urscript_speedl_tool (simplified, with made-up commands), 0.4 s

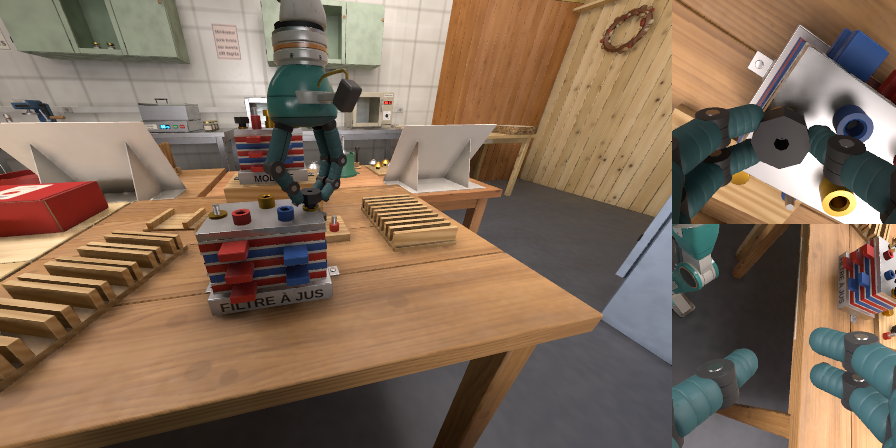R 285 -27 -29, -69 68 25, -28 -57 77, 30, tips 0 -24 145, 12 23 147, -12 23 146. L -38 102 307, 1 100 0, -74 0 -67, 23, tips 0 20 145, 12 -19 146, -12 -20 146. Base. Head 28 27. Camera 253, 0 45 89, 100 0 0

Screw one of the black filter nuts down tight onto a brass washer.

right: speedl(in_tool([0.000, 0.000, 0.000, 0.00, 0.00, 0.00]), a=5)
right: rq_move(194)
right: set_thumb([0.000, 0.000, 0.000])
right: set_index([0.000, 0.000, 0.000])
right: set_middle([0.000, 0.000, 0.000])
left: speedl(in_tool([-0.001, 0.001, -0.002, 0.00, 0.01, 0.81]), a=5)
left: rq_move(235)
left: set_thumb([0.000, 0.058, 0.025])
left: set_index([0.000, -0.043, 0.015])
left: set_middle([0.000, -0.048, 0.018])
set_base([0.000, 0.000, 0.000])
set_head([0.00, 0.00])
